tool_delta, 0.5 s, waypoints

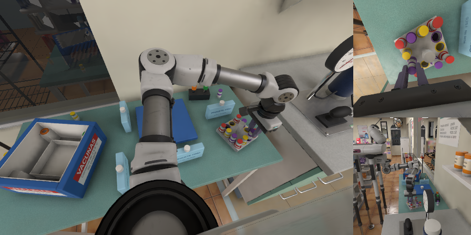R 306 525 340, 0 100 -1, -30 1 95, 20. Base. Head -16 52. Camera 597, 0 79 62, 100 0 0

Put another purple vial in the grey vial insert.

R500501511500500500492 B500500500
